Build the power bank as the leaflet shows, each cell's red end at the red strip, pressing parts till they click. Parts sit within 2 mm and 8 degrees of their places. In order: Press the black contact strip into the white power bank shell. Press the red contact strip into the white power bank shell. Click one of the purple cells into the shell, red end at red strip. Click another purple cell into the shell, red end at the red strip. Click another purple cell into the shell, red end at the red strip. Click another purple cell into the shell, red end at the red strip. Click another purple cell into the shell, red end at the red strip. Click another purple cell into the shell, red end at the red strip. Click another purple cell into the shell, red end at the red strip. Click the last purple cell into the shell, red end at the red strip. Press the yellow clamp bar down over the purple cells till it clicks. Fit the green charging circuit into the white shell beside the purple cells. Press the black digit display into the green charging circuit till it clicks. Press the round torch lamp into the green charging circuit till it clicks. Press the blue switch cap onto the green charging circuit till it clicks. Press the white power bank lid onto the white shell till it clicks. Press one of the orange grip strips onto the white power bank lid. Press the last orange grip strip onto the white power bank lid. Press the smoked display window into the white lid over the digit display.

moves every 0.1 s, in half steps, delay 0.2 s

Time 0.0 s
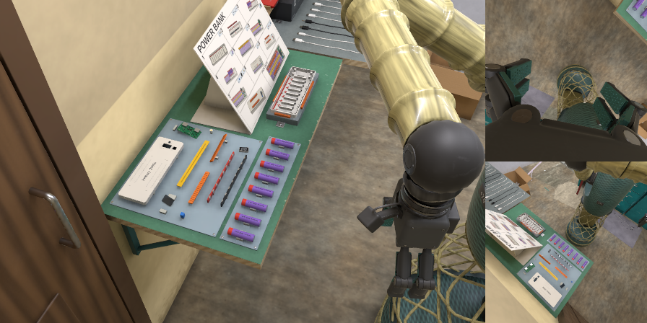C548 R559660345500600500509500600112e558607464

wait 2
R498502496
R495504493497502503500
R491506489495504504500
R486506486494504507500e504494498
R482510482492506507500e506490500
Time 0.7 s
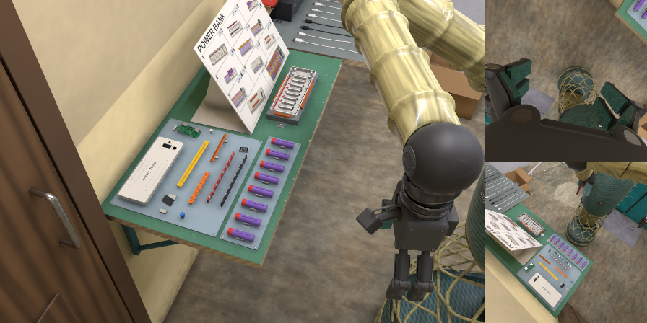C548 R558661344499600498510502599112e558607464

R480510478489506511500e506490500
R475512476487506512500e506490498
R471512471486508512500e507490497
R467512468485508515500e509488496
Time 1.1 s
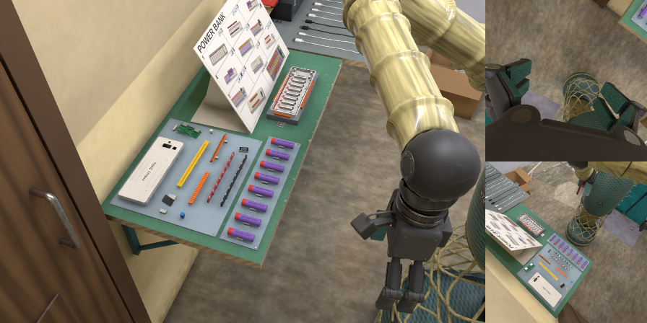C548 R555663340493600493513508599112e559605463

R464512465483508516500e509486496
R461510464479506517500e510486498
R458508461477506518500e510484498
R455506460478504520500e511484495
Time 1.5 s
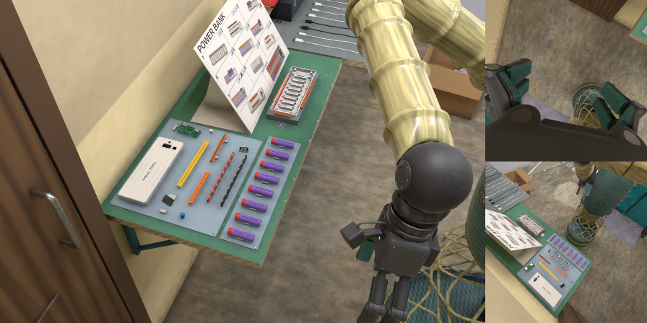C548 R547666332481596481518522596112e561603462

R455504460476504521500e513482495
R457502459473502520500e514482497
R459496458473498520500e516480496
R462494459473494520500e516480496
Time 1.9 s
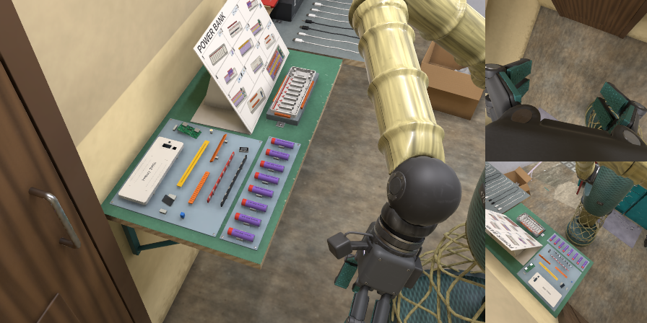C548 R537667323467588467516540590112e563599461

R465494458473492520500e517480495
R471492460473490518500e517478495
R478492462473486518500e517478495
R484492466474482515500e519476494
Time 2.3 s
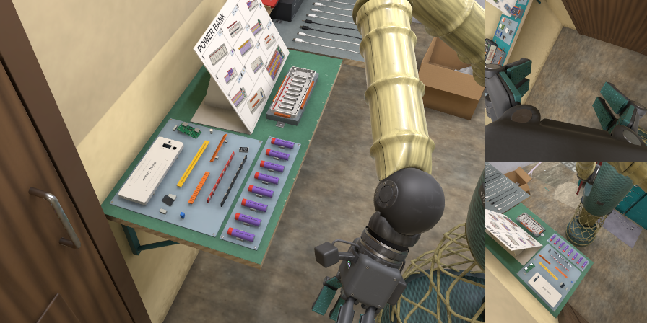C548 R529666314457575449506558581112e567595459

R492492471477480514500e521476494
R499494477479476511500e519478494
R505498481482472509500e519480494
R505506491487468512500e517482495
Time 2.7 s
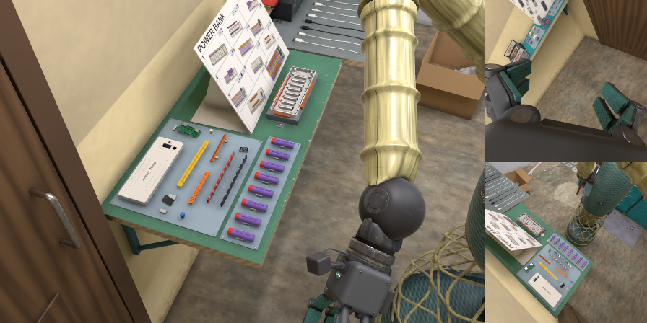C548 R526665307458559431488572569112e571590458

R498512505494466518500e513486501
R488518518500466522500e507492506
R477524529506466526500
R474532537511468528500
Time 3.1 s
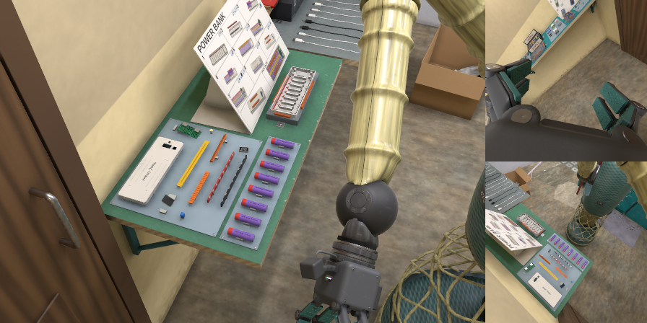C548 R526666306471550418465574558112e574586457

R474536543514468529500e499500509
R475542549518468527500e497502510
R475548556521470524500e500500506
R477552561524470522500e502500506
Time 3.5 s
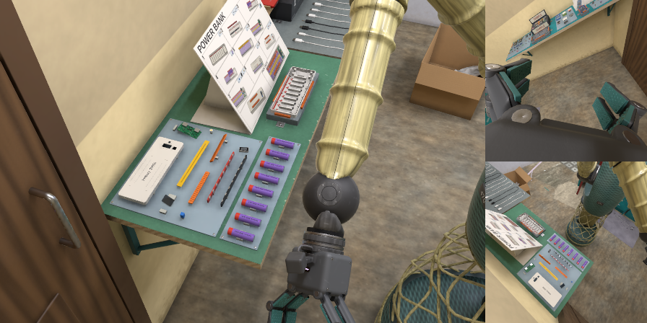C548 R521674315481552417437558551112e574586459

R477554566526470522500e502498506
R476558573527470519500e502498504
R477560581530472516500e502498504
R477560585532474515500e502498504
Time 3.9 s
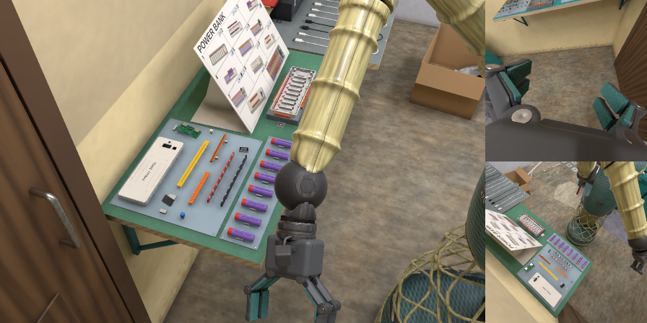C548 R516685329490564424418537543112e574587461

R474556590532476515500e503496503
R474554595534476514500e503496503
R472552600535478512500e503496503
R467550609536480509500e504496500
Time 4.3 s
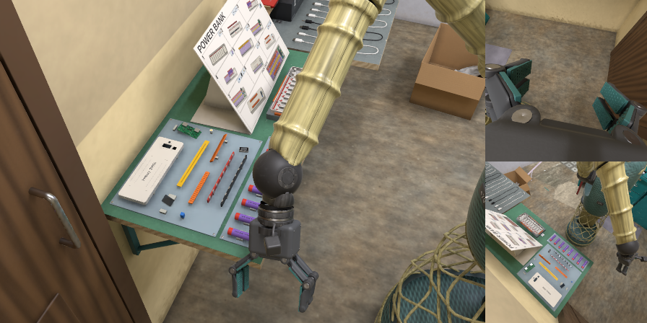C548 R510699349496579439407519531112e573587464

R458546634541484509500e509492501
R451538656542492507500e514484503
R453522660538500502500e520480501
R460508646530506499500e522478495
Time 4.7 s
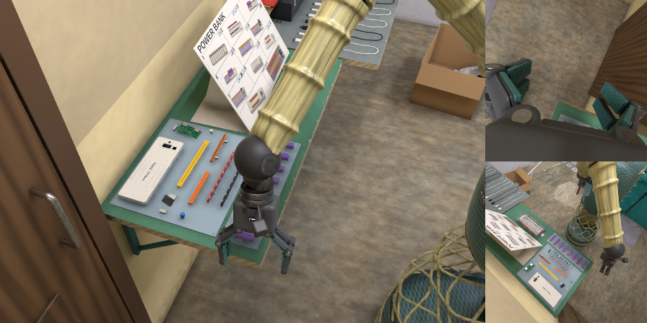C548 R504709371497591459403506521112e574587466

R468496632524508496500e524476495
R473490619521510498500e523478493
R478488610519510499500e521480494
R484486599516508498500e519482494
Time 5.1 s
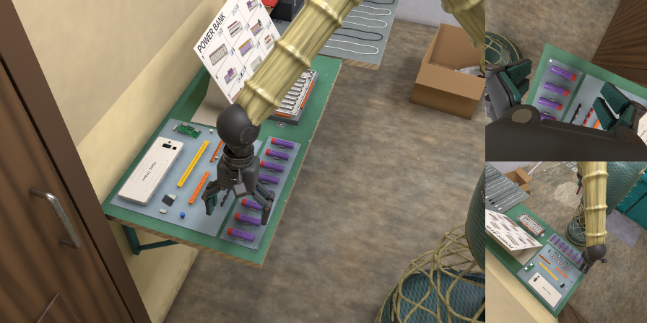C548 R494711408497598482403502525112e578583468

R491484588514508497500e517484493
R492484577512508497500e515486494
R494484565510506498500e513488495
R496488554508506499500e511492495
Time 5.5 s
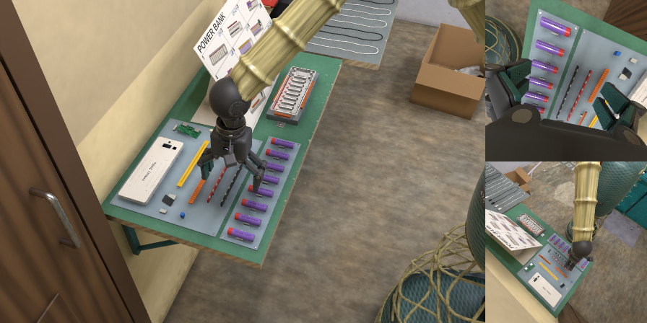C548 R492708430498600493405501531112e582579468

R498490542508504499500e508494494
R500490530506504498500e505494496
R499494520e503496497
R499498509e501498497
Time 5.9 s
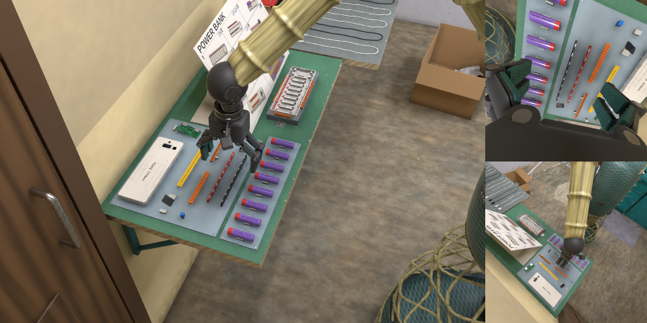C548 R491706441500600499406500534112e585577468

Re501500497
hold
hold
hold
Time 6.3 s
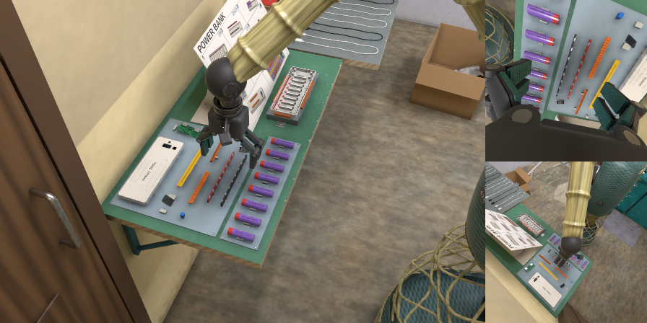C548 R491705443500600499406500535112e585577468

R501516502500500500460
R503534503502500499460
R503550503503502501460
R502554504501502502460
R504544505500500500460
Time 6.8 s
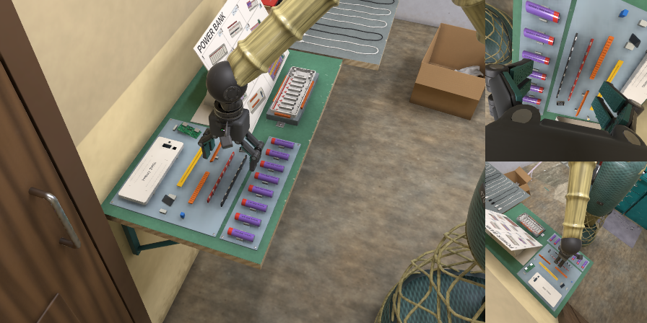C548 R491709443501600500406500535100e583578467

R504530505500500500470
R502514499
R501502497
hold
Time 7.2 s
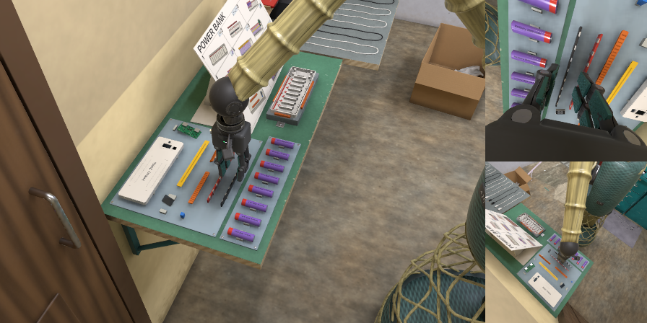C548 R492718444500600501407500536029e580581466

hold
R500512500499500498483
R499524498
R497528499
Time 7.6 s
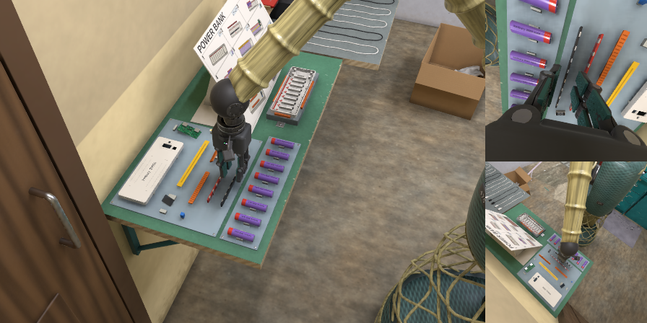C548 R492719444500600501407500536030e579581466

R499520498
R502512499
R502508499
hold
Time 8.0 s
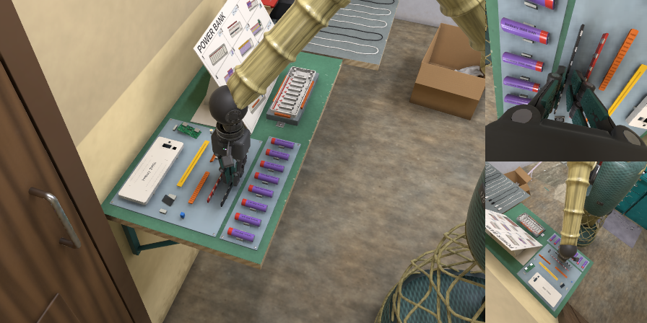C548 R491724444501600500407501536013e577584466

hold
R500500500500500500487
hold
hold
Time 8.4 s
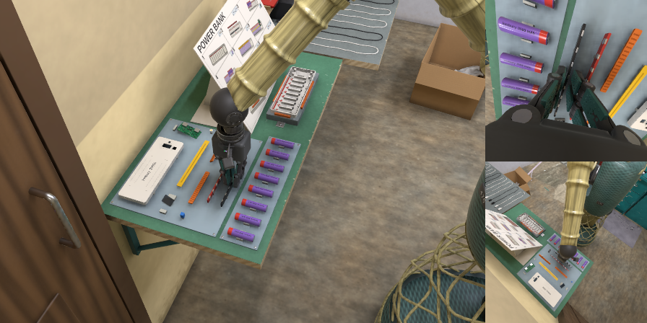C548 R492725444501600500407500536013e576585466

hold
hold
hold
R500490500
R502478499
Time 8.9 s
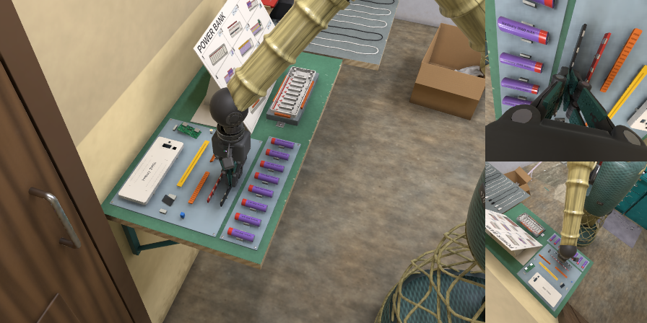C548 R491725444501600500407501536003e576585466

R507464508
R515456520
R528464547
R544478571
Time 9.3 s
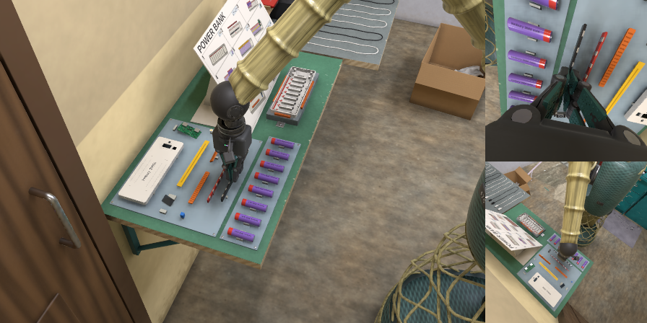C548 R493720445500600500407500536003e578582467

R555490586
R559496592
R559498592
R558498593
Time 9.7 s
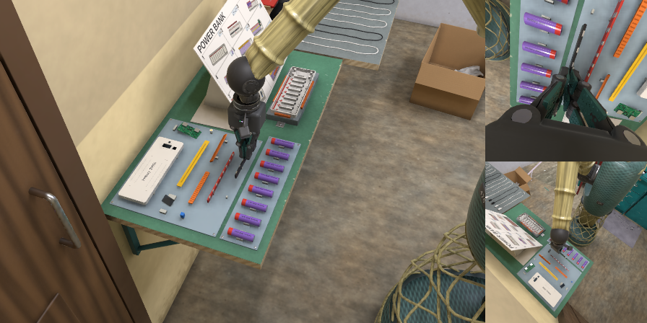C548 R503715461500600500407500536003e587576477

R558498593
R559500592
R559498592
R559498592
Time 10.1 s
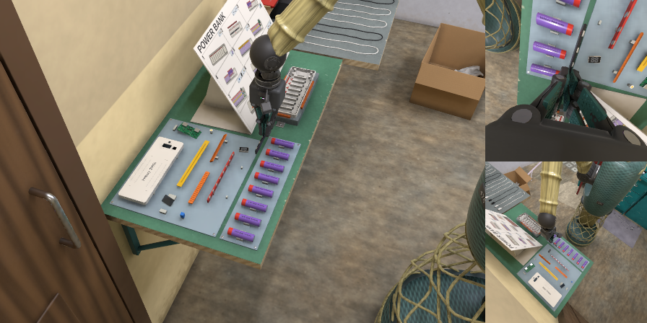C548 R516715481500600499407500536003e597572491

R559498592
R558498593502498499500
R556500589
R553500582
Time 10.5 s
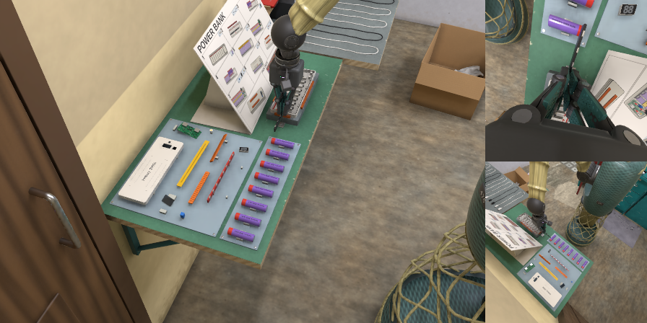C548 R527715499500600499407501536003e609569504

R546500570
R536502557
R524506538
R514508523
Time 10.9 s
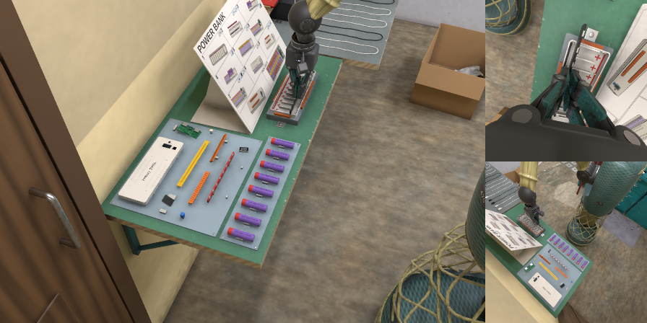C548 R540716518500600499406500535003e620569515

R505504511
R501500502
hold
hold
